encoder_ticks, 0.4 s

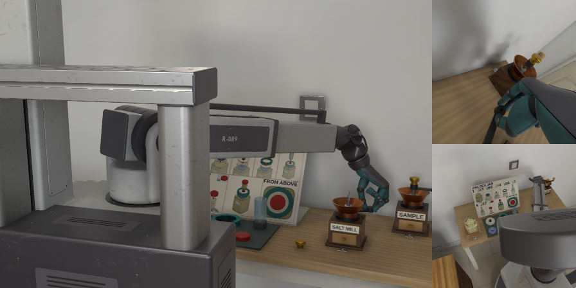R joints 33 82 233 -22 -62 51, 677 -458 75, -4 14 -99, 23 -96 -14, 14, tips 15 34 122, 24 64 123, 6 63 122, -8 28 66, -17 30 57. Torso joints 687. Base. Camera -942 -459 594, 94 28 -21, 29 -96 0
2419,2982,233,1793,1338,2624,14,15,34,122,24,64,123,6,63,122,-8,28,66,-17,30,57,687,0,0,2048

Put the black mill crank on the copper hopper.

2462,3013,227,1974,1404,2198,0,17,51,115,22,54,121,6,56,120,-8,28,63,-16,30,57,687,0,0,2048
